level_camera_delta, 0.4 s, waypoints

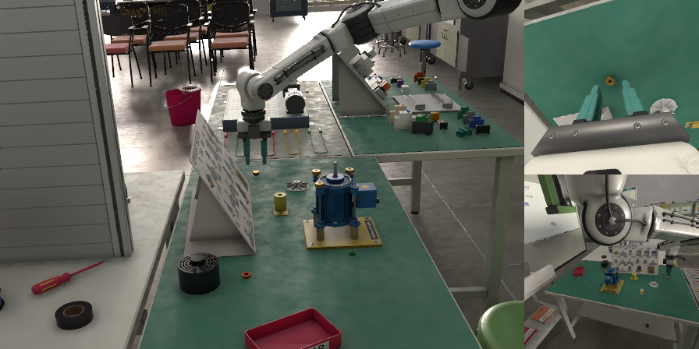R -46 582 1646, 0 100 0, 100 0 -2, 38. Base. Camera 1369, -2 36 93, 100 5 0

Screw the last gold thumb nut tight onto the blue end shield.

R497504506501498500500
